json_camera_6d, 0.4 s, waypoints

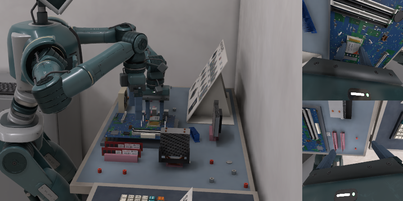R -49 25 1429, 0 94 33, 19 33 -93, 110. L 14 61 1774, 0 94 34, -100 -3 7, 39. Base. Camera 708, 0 -94 -33
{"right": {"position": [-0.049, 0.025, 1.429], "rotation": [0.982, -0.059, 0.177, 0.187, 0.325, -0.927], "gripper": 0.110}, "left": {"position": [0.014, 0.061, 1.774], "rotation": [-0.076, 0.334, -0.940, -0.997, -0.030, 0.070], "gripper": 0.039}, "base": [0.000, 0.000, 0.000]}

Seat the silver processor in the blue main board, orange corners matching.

{"right": {"position": [-0.049, 0.025, 1.429], "rotation": [0.982, -0.059, 0.177, 0.187, 0.325, -0.927], "gripper": 0.110}, "left": {"position": [0.014, 0.067, 1.772], "rotation": [-0.098, 0.330, -0.939, -0.995, -0.034, 0.092], "gripper": 0.001}, "base": [0.000, 0.000, 0.000]}
